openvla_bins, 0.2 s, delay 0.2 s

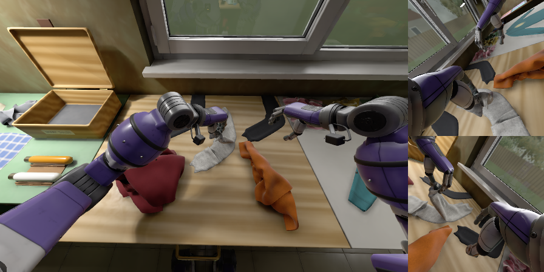R 263 -24 472, -8 47 88, -46 -80 39, 55, tips 15 12 124, 21 82 126, 4 82 125, -12 82 122. L 53 -13 503, 16 50 85, -77 60 -21, 0, tips 17 -44 122, 16 -58 126, 3 -51 123, -12 -49 122. Base. Head 0 53. Camera 1293, 0 -61 -79

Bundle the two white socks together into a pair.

128 128 128 128 128 128 148 128 128 128 128 128 128 128 128 128 128 128 128 120 144 133 124 122 128 0 128 128 128 128 128 128 128 128 128 128 128 128 128 128 128 128 128
